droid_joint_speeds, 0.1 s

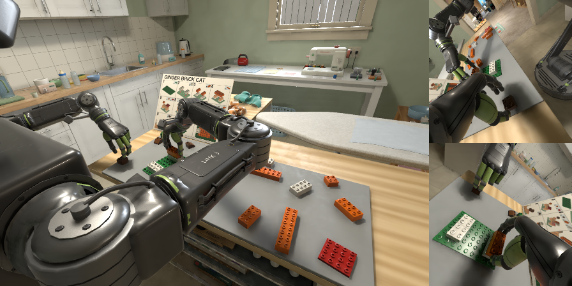R joints 85 12 -88 78 95 -52 -15, 499 108 61, 0 3 -100, 21 98 2, 57, tips 14 12 124, 23 84 125, 6 84 125, -10 43 56, -22 41 51. L joints 44 73 -41 106 113 -78 -62, 387 300 59, 1 -3 -100, -6 100 -3, 46, tips 15 -16 124, 24 -77 125, 6 -77 125, -10 -40 66, -21 -39 59. Torso joints 376. Base. Camera 0 -407 490, 72 47 -51, 52 -86 -6

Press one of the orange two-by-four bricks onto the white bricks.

[-0.01, -0.04, 0.01, -0.07, 0.01, 0.00, -0.04, 0.56, 0.000, 0.000, 0.000, 0.000, 0.000, 0.000, 0.000, 0.000, 0.000, 0.000, 0.000, 0.000, 0.000, 0.000, 0.000, 0.00, -0.01, 0.00, -0.01, 0.00, 0.00, 0.00, 0.53, 0.000, 0.000, 0.000, 0.000, 0.000, 0.000, 0.000, 0.000, 0.000, 0.000, 0.000, 0.000, 0.000, 0.000, 0.000, 0.000, 0.000, 0.000, 0.00]
